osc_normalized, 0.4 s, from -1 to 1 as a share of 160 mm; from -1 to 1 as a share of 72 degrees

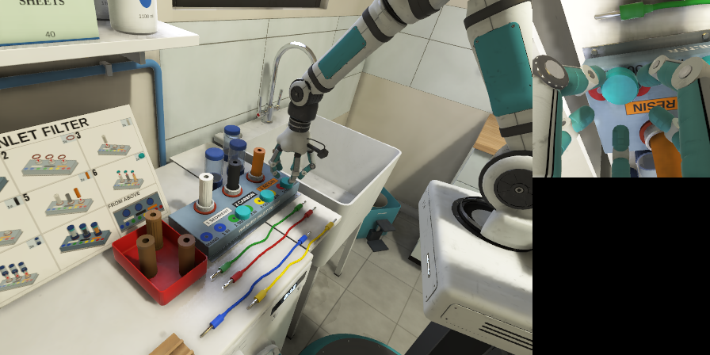R 504 -199 89, 0 0 -100, 98 19 0, 56, tips 0 -36 146, 34 -11 146, 21 29 146, -21 29 147, -34 -11 146. Base. Camera 350 576 599, 23 -79 -57, -92 -36 14

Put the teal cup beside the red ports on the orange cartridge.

[-0.002, 0.002, -0.016, 0.001, 0.002, 0.000, 0.29, 0.000, 0.000, 0.000, 0.000, 0.000, 0.000, 0.000, 0.000, 0.000, 0.000, 0.000, 0.000, 0.000, 0.000, 0.000, 0.000, 0.000, 0.000]
